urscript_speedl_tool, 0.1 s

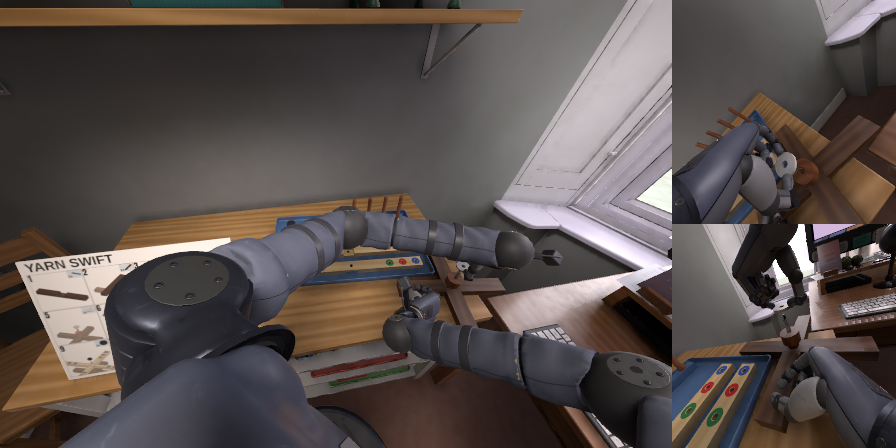R 238 604 354, -1 60 80, 100 -1 3, 1, tips 19 34 124, 17 56 124, 6 44 73, -10 41 65, -21 39 58. L 351 520 370, -1 100 0, -14 0 -99, 18, tips 17 -24 107, 17 -69 108, 6 -45 65, -10 -42 58, -22 -41 52. Base. Head 46 44. Camera 637, 0 69 72, 100 0 0

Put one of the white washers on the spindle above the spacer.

speedl(in_tool([0.000, 0.000, 0.000, 0.00, 0.00, 0.00]), a=5) # right
rq_move(240) # right
set_thumb([0.000, 0.000, 0.000]) # right
set_index([0.000, 0.000, 0.000]) # right
set_middle([0.000, 0.000, 0.000]) # right
set_ring([0.000, 0.000, 0.000]) # right
set_little([0.000, 0.000, 0.000]) # right
speedl(in_tool([0.000, 0.000, 0.000, 0.00, 0.00, 0.00]), a=5) # left
rq_move(247) # left
set_thumb([0.000, 0.000, 0.000]) # left
set_index([0.000, 0.000, 0.000]) # left
set_middle([0.000, 0.000, 0.000]) # left
set_ring([0.000, 0.000, 0.000]) # left
set_little([0.000, 0.000, 0.000]) # left
set_base([0.000, 0.000, 0.00])
set_head([0.00, 0.00])
